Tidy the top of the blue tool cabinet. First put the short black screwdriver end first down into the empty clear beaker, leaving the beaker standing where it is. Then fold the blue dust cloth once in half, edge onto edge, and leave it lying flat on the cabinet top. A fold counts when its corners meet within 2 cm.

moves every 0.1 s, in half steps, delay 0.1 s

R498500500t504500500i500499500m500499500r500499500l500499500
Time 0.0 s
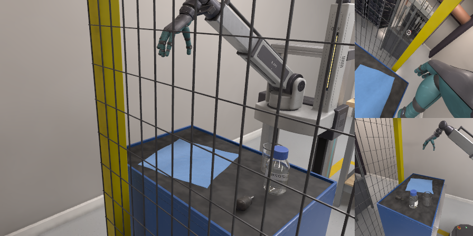C520 R505533524499600500425499434093t515490622i521603619m504605623r487605619l472601598e541498555

Rt507514500i500490503m500489501r499501499l499493504
Rt505511502i500487504m500487502r499489503l496493504
Rt502510502i500487503m499488502r497487503l496492504
Rt501507501i500489502m499487500r496486503l497489504
Rt500504500m500487499r498486502l498488504
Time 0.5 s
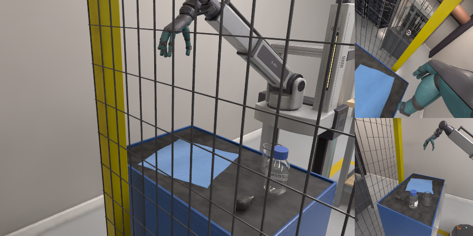C520 R505533524499600500425499434074t520501624i521590623m503592625r485595622l468593603e541498555

Ri500494500m501487499r500486501l498488503
Rt500501500i500499500m501487498r501487500l499488502
Rt500502500i500499500m501487498r501487500l501489502
Rt500504500i500496500m500487497r501487499l503489501
Rt501505499i500496500m500488496r502487498l504490500
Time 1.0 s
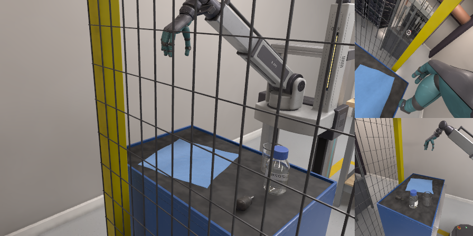C520 R505533524499600500425499434056t521506624i521584623m504571622r485575623l466575607e541498555

Rt501508499m500488496r502487498l504490500
Ri500498500m500488495r502487497l504490499
Rm501489494r502488496l504490498
Rt500502499m501489494r502488496l504490498
Rm501490493r502488495l504490497
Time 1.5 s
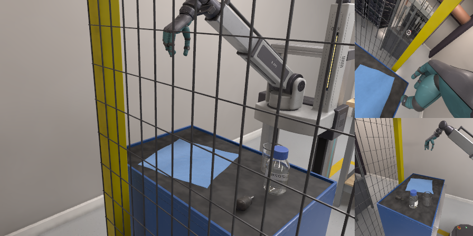C520 R505533524499600500425499434036t522515623i521579623m505553615r488555619l473559606e541498555

R496500500m500490493r501488494l504490497
Rm499490492r501489494l504491496
Rm498491492r501489493l504491496
Rm501492491r502490493l504491495
Rm501492491r502490492l504492495
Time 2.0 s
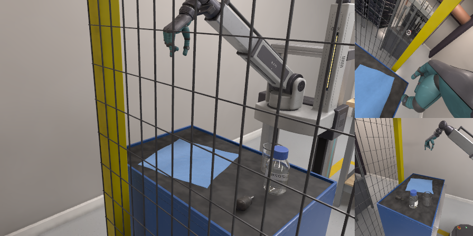C520 R505533524499600500425499434028t522516622i521579623m504538604r490538610l478544601e540498555

R500504496m501493491r501492493l504493495
R506510486500494500500m501495492r501495494l503495496
R514522472500488502500m500497494r500497496l503497496
R523536450498478504500m500499495r500498496l502498497
R531550432498472504500m500499495r500498496l502498497
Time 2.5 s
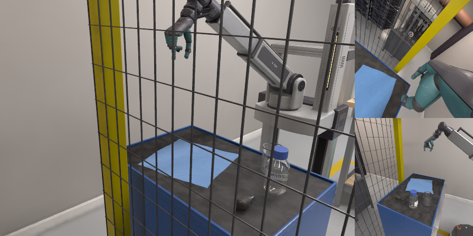C520 R507536520498600500429499430024t522515622i521579623m506530592r491528601l480535595e541500554

R539558419498466504500m500500496r500498496l503498497
R541562415496464506500r500499496l503498497
R543562413496464506500r500499496l503499497
R543562415496464506500r500499496l502499497
R543562415496464504500r500499496l502499497
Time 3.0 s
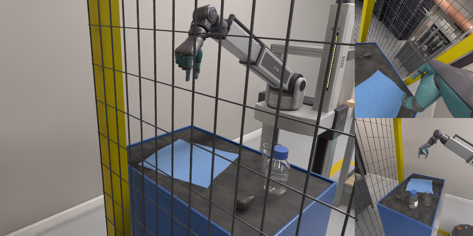C520 R517552498494600497454495411024t522515622i521579623m506529587r492526595l481532591e546514541

R543562415496464504500r500499496l503499497
R541562413496464506500r500499496l503499497
R541562413496464506500r500499496l503499497
R541562413496464506500r500499496l503499497
R543562415496462504500r500499496l503499497
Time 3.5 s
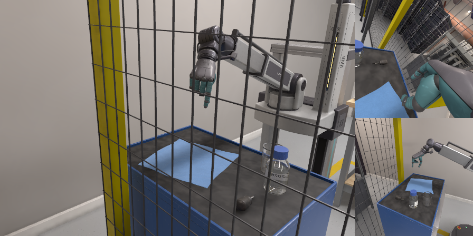C520 R528568476490599492485491402024t522515622i521579623m506529587r492524589l481530587e550528525

R541562415496462504500r500500496l503499497
R541562415496464506500r500500496l502500497
R541562415496464506500r500500496l502500497
R541562415496464504500r500500496l502500497
R541562413496464504500r500500496l503499496
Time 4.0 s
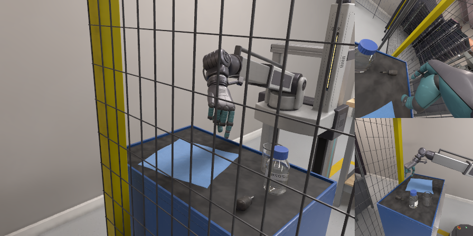C520 R539584453488598487518489402024t522515622i521579623m506529587r492524583l481529583e552543507

R539562415496464506500r500500496l503499496
R539558419496466506500r500500496l503500496
R535552428496468504500r500500496l502500497
R525540446498476502500r499501496l502500497
R516526466498484502500r499501496l502500496
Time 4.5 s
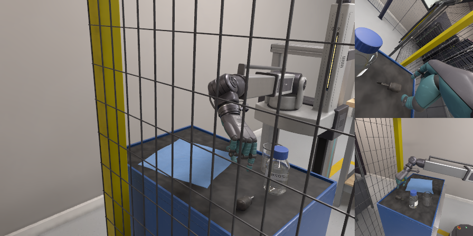C520 R550599432489598481547488413024t522515622i521579623m506529587r493524577l482528578e553556486

R508510486r499501496
Rr500501496l502500496
R498498502r500501496l502500496
Rr500501496
Rr499501497l502501496
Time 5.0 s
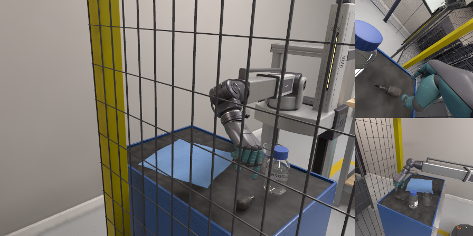C520 R551602429489597480552488415024t522515622i521579623m506529587r492525570l482527572e553559481

hold
Rl502501497
Rl501501496
hold
Rl501501496
Rl502500496
hold
R496506502
R496516498500498500500
R494536494l502501499
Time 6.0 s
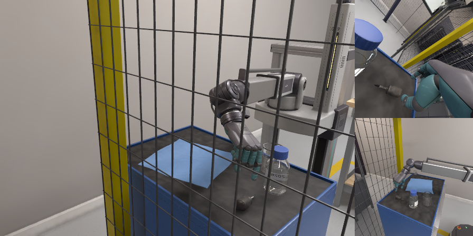C520 R551602429489597480552488415024t522515622i521579623m506529587r492526567l481528565e553560481

R494558488500496498500
R494568488500496498500
R494566488500496500500
R496558492
R496546496
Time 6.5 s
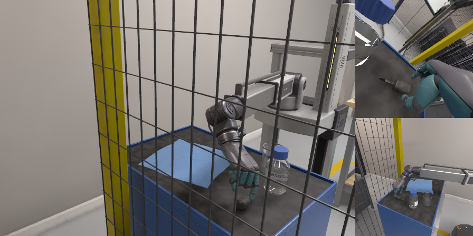C520 R550617425490597480554488417024t522515622i521579623m506529587r492526568l481529565e551572477

R498532498
R498520500
R498510500
hold
hold
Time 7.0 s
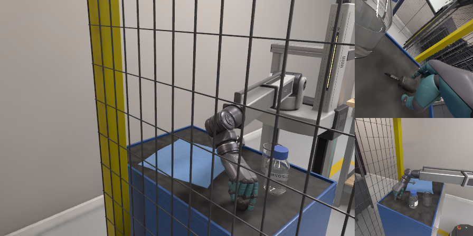C520 R550624425490597480554488417024t522515622i521579623m506529587r492526568l481529565e551579477

hold
Rt500510500i500494500
Ri501494500
hold
R498500502i501494500
hold
Rt500502500i500495500
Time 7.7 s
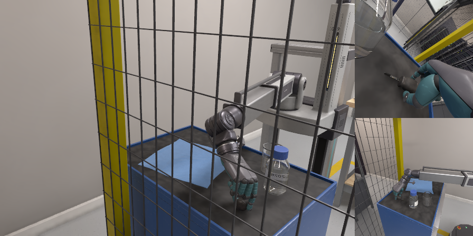C520 R550624425490597480554488417012t522524622i522573623m506529587r492526568l481529565e551579476

Rt500503500i499495500
Rt499505500i499495500
Rt499506500i499494500
Rt500506499i499491499
Rt500507499
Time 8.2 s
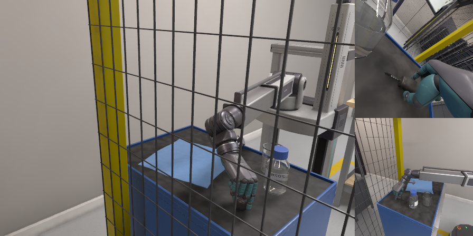C520 R550624425490597480554488417010t521525623i522572624m506529587r492526568l481529565e551579477

hold
R498498502
R498490502
R500478504
R502456510496496500500
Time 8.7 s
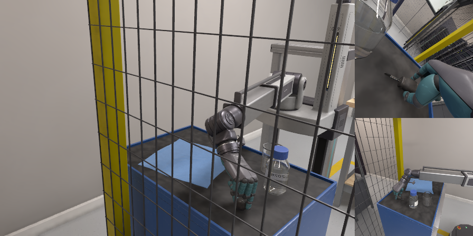C520 R550623425490597480554488417010t521524623i521570624m506529587r492526568l481529565e551578477

R502436520492494500500
R503422538486490502500
R505416552478484504500
R507414562474480506500
R505416568472480506500
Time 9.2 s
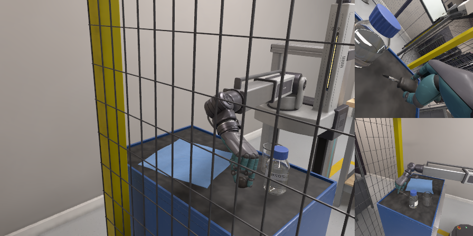C520 R551607431490595469561482423011t521524623i521570624m506529587r492526568l481529565e551567486

R507418568470480506500
R509424566470478506500
R515438558470478506500
R521456550470478504500
R531474542470478504500
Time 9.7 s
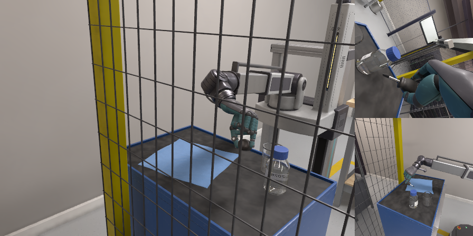C520 R554587447491582444575468442011t521524623i521570624m506529587r492526568l481529565e551557508

R534486536470478506500
R538492531472478506500
R538492531472478506500
R538492531470478506500
R536492532470480506500
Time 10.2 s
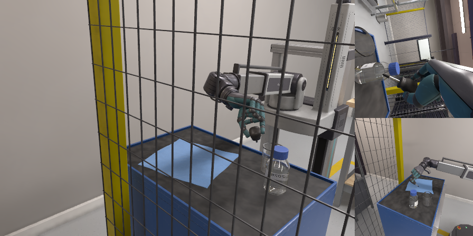C520 R564582456500564424586462468011t521524623i521570624m506529587r492526568l481529565e555562519

R538492531470478506500
R538494531472478506500
R536494532472478506500
R536494530470478504500
R536492530470478504500
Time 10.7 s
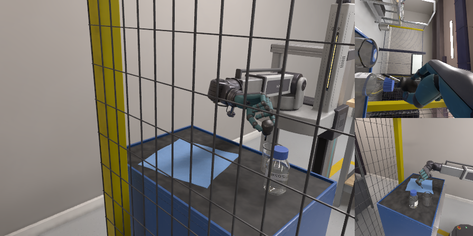C520 R575579463512542410593463495011t521524623i521570624m506529587r492526568l481529565e559568526

R536492530470478506500
R534494528472480506500
R532494526476482506500
R524494520482486504500
R514496512488490502500
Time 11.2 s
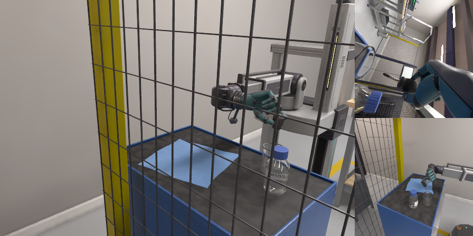C520 R586577470527520406593470521011t521524623i521570624m506529587r492526568l481529565e562574529

R506500506494494500500
R500500502
hold
hold
R498508502
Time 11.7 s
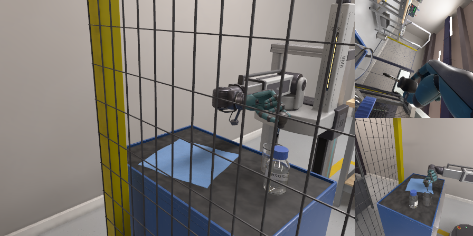C520 R588576472532515406592472527011t521524623i521570624m506529587r492526568l481529565e563575529

R496520504
R494536506
R494548510
R494556512
R494558514
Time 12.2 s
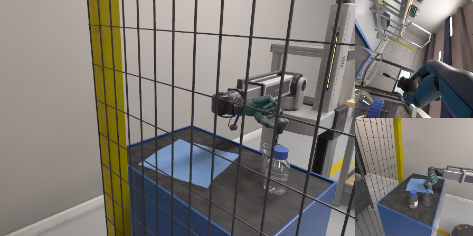C520 R588583473532515406592472527011t521524623i521570624m506529587r492526568l481529565e562581530

R494556512
R496548512
R496538510
R496528508
R496520504
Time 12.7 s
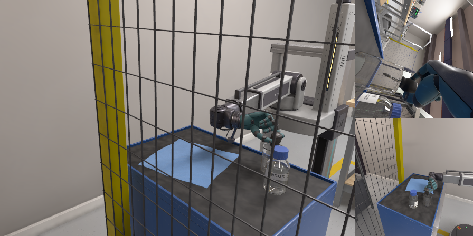C520 R587596476532514406592472527011t521524623i521570624m506529587r492526568l481529565e562592533

R498512502
hold
hold
hold
Rt504488499i500503500
Rt506489498i500506500
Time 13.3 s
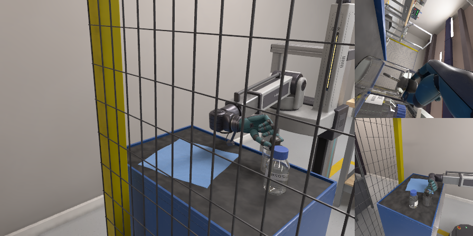C520 R587599477532515406592472527011t521524623i521570624m506529587r492526568l481529565e562594533

Rt507491498
Rt501497499i500506500
Rt496500501
Rt492503501i500501500
Rt494504501i500501500
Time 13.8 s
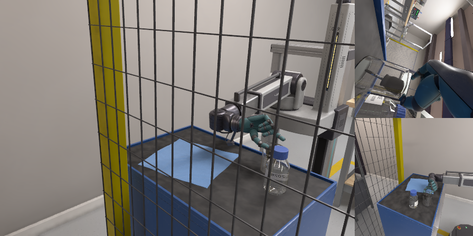C520 R587599477532515406592472527024t525514622i521577624m506529587r492526568l481529565e562594533

Rt498504500i500503500
Rt502502500i500504500
Ri500504500
Rt501501500
hold
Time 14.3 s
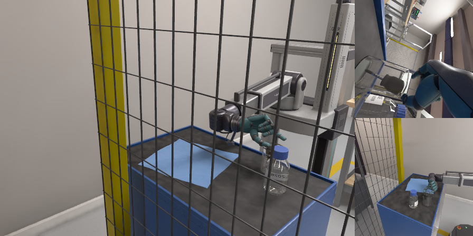C520 R587599477532515406592472527022t521518623i521581624m506529587r492526568l481529565e562594533

R496498500i500501500
R496486500
R496472502
R494458502500504498500
R486452502502508494500
R474464504506514488500
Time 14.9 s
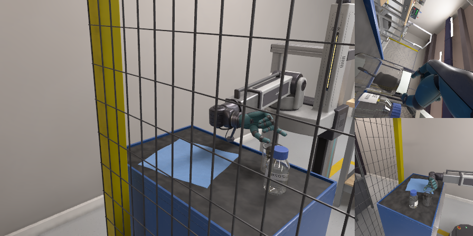C520 R586594477531515406592472526022t521519623i521582624m506529587r492526568l481529565e562590533

R464482506508520484500
R456498507508526480500
R454506507510530478500
R452508507510530476500
R452508507510530476500
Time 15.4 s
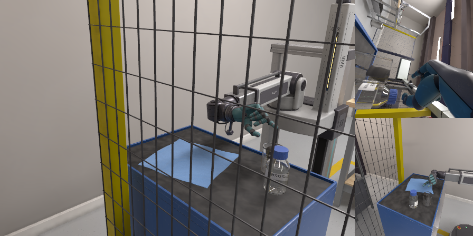C520 R577590478515518403590457506022t521519623i521582624m506529587r492526568l481529565e561589541

R452510507510530476500
R452510507512530478500
R450508507512530478500
R452508507510530478500
R452508505510532476500
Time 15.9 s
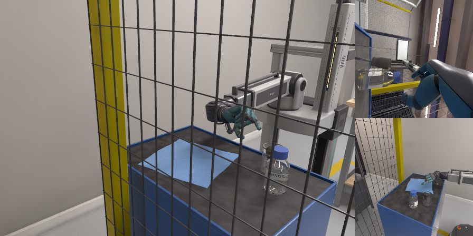C520 R564592480494527404577440479022t521519623i521582624m506529587r492526568l481529565e562591549

R452508505510532476500
R452508505512530478500
R452508505512530478500
R450506505512530478500
R450506505510530478500
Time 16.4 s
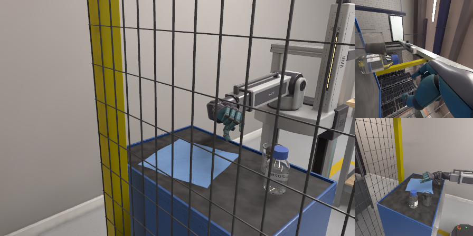C520 R551595481476539411554429455022t521519623i521582624m506529587r492526568l481529565e564592554

R452506505510530478500
R452508505512532476500
R452508503512532476500
R450508503512530478500
R450506503512530478500
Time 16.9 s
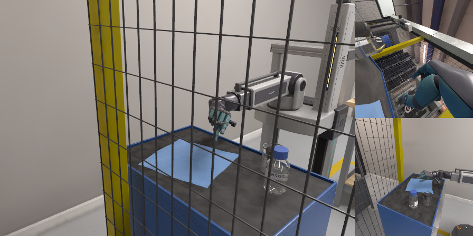C520 R538598483463553424523426437022t521519623i521582624m506529587r492526568l481529565e566589555

R450506503512530478500
R450508503512530478500
R450508503512530478500
R450508503512530478500
R450508503512530476500
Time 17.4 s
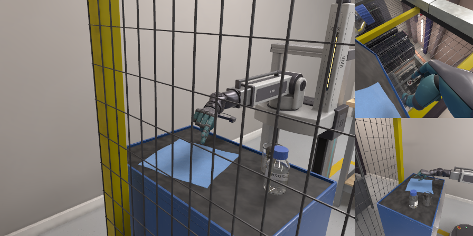C520 R525600484458568440490431428022t521519623i521582624m506529587r492526568l481529565e564584551

R448508503512530476500
R448506503512530478500
R448506503512532478500
R448510503512532478500
R446510503512530476500
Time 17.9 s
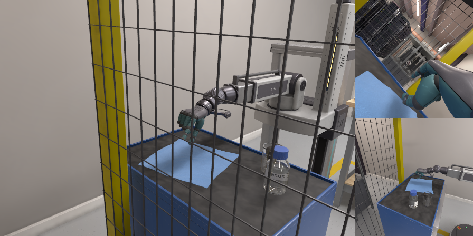C520 R512602486460582459458444429022t521519623i521582624m506529587r492526568l481529565e559578545

R446508503512530476500
R446508505512532478500
R446510505512532478500
R446510505512530476500
R446508503512530476500
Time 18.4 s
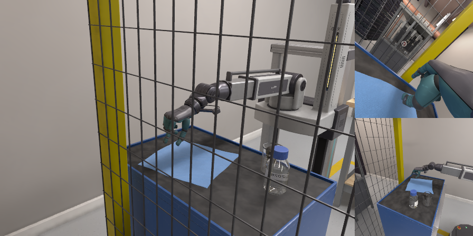C520 R499605487470592476430462440022t521519623i521582624m506529587r492526568l481529565e550572535

R446508503512530478500
R446510503512530478500
R446510505512530476500
R448508505512530476500
R448508503512528478500
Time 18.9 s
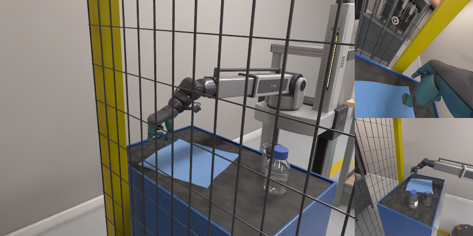C520 R486608489487599491410484460022t521519623i521582624m506529587r492526568l481529565e535566524

R452508503510524480500
R464506502508520484500
R476504504506514490500
R488502502
hold
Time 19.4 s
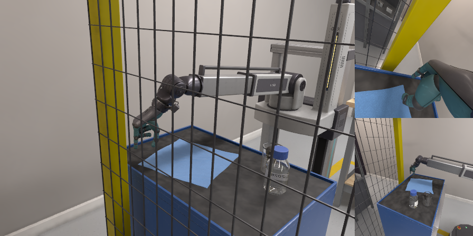C520 R476610490502600500402502478022t521519623i521582624m506529587r492526568l481529565e520563515

hold
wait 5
Rt500505500i500494500
hold
Ri500494500
Ri500494500
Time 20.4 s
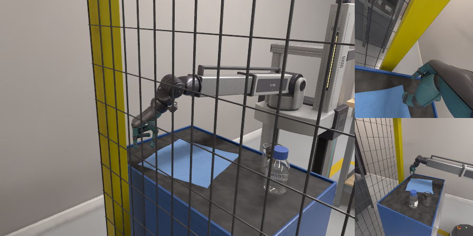C520 R476610490502600501402502479016t521522623i521578624m506529587r492526568l481529565e520563515

Ri500494500
R500502500
Ri500499500
Ri500502500
hold
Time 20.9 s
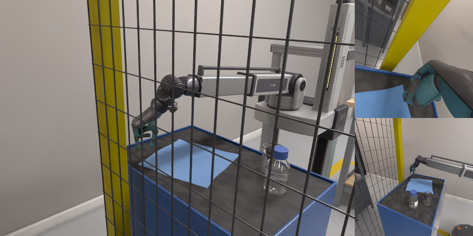C520 R476610490502600501402502479011t522524623i521572624m506529587r492526568l481529565e520563515

hold
R498510500i500499500
R500522500
R500540500
R502552500i500501500
R502556502
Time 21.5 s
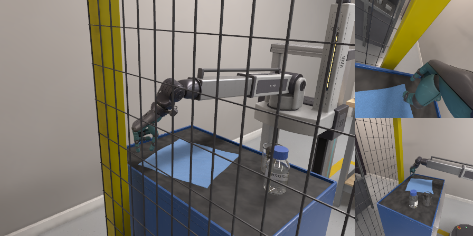C520 R476614490502600501402502479012t521524623i521572624m506529587r492526568l481529565e520567515

R502550502i500501500
R500540500i500499500
R500528500
R498516500
R498512502i500501500
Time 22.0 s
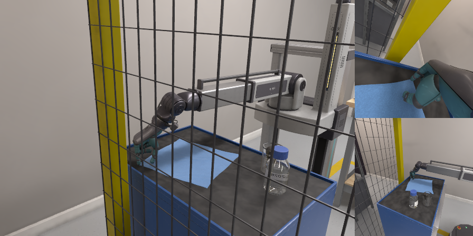C520 R476626490502600501402502479012t521524623i521572624m506529587r492526568l481529565e521577515

R498512500
hold
hold
R498510500i500499500
R498508500
R498506500
Ri500501500
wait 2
Rt500515500i500494500
Rt501522496i501487498
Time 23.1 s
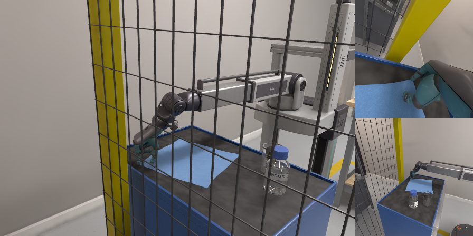C520 R476626490502600500402502479012t521524623i521572624m506529587r492526568l481529565e521577515

Rt501523495
Rt501518494i500487498
Rt501510496i499488496
R500504502i499488496
Ri499490497
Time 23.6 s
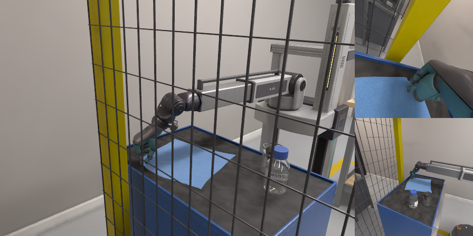C520 R476626490502600500402502479000t522545619i522560622m506530587r492526568l481529565e521577515

Ri499488496
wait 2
R502492502i499488496
R504480504
R508460506500498500500
R512444510500492500500
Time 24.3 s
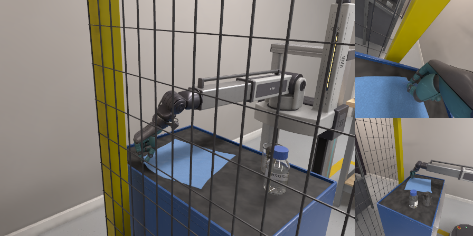C520 R477623490502600501402502479000t522545619i522560622m506530587r492526568l481529565e521575515

R518432518500482498500
R522426528500470498500
R526426536500464500500
R529430538498462500500
R524446534498468500500
